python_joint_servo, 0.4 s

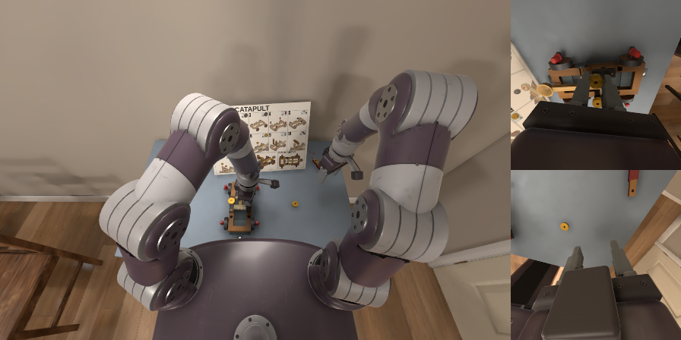R joints 12 17 25 109 1 30 -44, 395 -260 171, 0 1 -100, 52 -85 -1, 53. L joints -31 23 36 105 -1 16 107, 338 24 90, 0 1 -100, -96 27 1, 25. Torso joints 744. Base. Head 0 57. Camera 12 -1 806, 54 0 -84, 0 -100 0
right.servo_j([0.213, 0.299, 0.430, 1.897, 0.010, 0.519, -0.772])
right.gripper.move(0.053)
left.servo_j([-0.539, 0.402, 0.633, 1.831, -0.021, 0.282, 1.862])
left.gripper.move(0.025)
torso.move(0.744)
base.move(0.000, 0.000, 0.000)
head.move(0.000, 1.001)

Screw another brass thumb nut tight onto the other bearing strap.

left.servo_j([-0.534, 0.409, 0.641, 1.828, -0.012, 0.259, 1.847])
left.gripper.move(0.001)
